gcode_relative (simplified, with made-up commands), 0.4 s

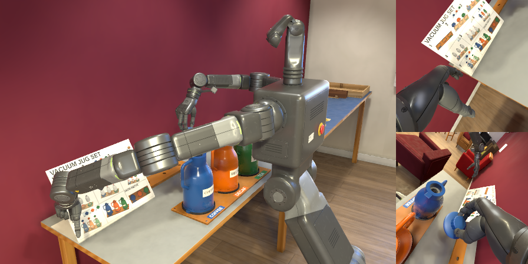R 486 -52 324, 1 0 -100, 0 100 0, 28, tips 15 24 124, 24 68 125, 5 67 126, -10 43 56, -22 42 51. L 485 572 164, 0 0 -100, -86 51 0, 92, tips 15 6 125, 23 -101 125, 6 -100 125, -10 -41 66, -21 -39 59. Base. Camera -410 1107 811, 56 -76 -33, -81 -58 -2

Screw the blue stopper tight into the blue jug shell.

T1 G91 G1 X-74.9 Y63.0 Z11.0 A0.0 B0.0 C0.0 S13.6
T2 G91 G1 X0.0 Y0.0 Z0.0 A0.0 B0.0 C0.0 S92.0
